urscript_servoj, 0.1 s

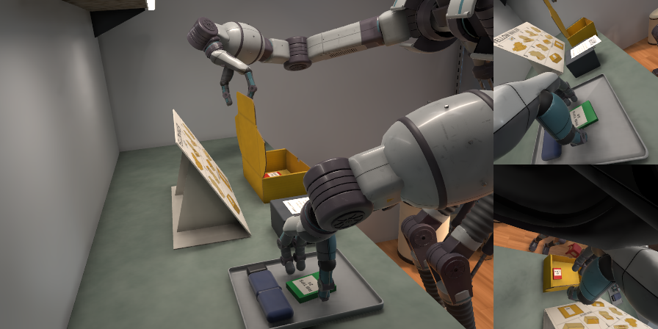R joints 100 34 -61 79 113 -111 -111, 730 -147 265, 8 20 -98, -93 37 0, 39, tips 21 28 153, 30 88 155, 6 88 154. L joints 81 76 -74 82 125 -59 -83, 632 548 35, 0 -2 -100, -34 94 -2, 74, tips 21 -11 153, 29 -105 154, 6 -105 154. Torso joints 442. Base. Camera 751 1185 489, -2 -95 -32, -100 5 -8
servoj([1.7454, 0.5975, -1.0673, 1.3744, 1.9652, -1.9315, -1.9401]) # right
rq_move(172) # right
set_thumb([0.021, 0.028, 0.153]) # right
set_index([0.030, 0.088, 0.155]) # right
set_middle([0.006, 0.088, 0.154]) # right
servoj([1.4189, 1.3351, -1.2913, 1.4261, 2.1844, -1.0358, -1.4450]) # left
rq_move(96) # left
set_thumb([0.021, -0.011, 0.153]) # left
set_index([0.029, -0.105, 0.154]) # left
set_middle([0.006, -0.105, 0.154]) # left
set_torso([0.442])
set_base([0.000, 0.000, 0.0000])

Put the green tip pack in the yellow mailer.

servoj([1.7476, 0.5974, -1.0664, 1.3747, 1.9661, -1.9326, -1.9389]) # right
set_thumb([0.022, 0.029, 0.153]) # right
set_index([0.030, 0.087, 0.155]) # right
servoj([1.4463, 1.3305, -1.3454, 1.4159, 2.2043, -1.0135, -1.4686]) # left
rq_move(95) # left
set_thumb([0.021, -0.010, 0.153]) # left
set_middle([0.005, -0.105, 0.154]) # left
set_torso([0.441])
set_base([0.000, 0.000, -0.0001])
